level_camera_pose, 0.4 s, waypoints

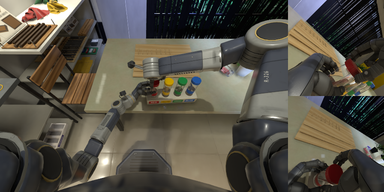R 60 488 406, 0 100 0, 39 0 92, 58, tips 16 10 124, 24 83 126, 6 83 126, -10 42 57, -22 40 52. L 57 547 408, 100 0 5, 5 2 -100, 41, tips 16 -17 124, 21 -73 125, 4 -73 126, -12 -74 121, -26 -69 110. Base. Head 0 57. Camera 670, 0 84 54, 100 0 0
R515622351500600500539500592058t500500500i500500500m500500500r500500500l500500500 L514637352600500505505502400041t500500500i500500500m500500500r500500500l500500500 B500500500 E500500

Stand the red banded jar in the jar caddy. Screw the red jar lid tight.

R515622351500600500468500595060t500499500i499502500m500501500r500497507l500499504 L514637352600501505505500400026t500461487i499521494m501512497r500504499l499501499 E500499
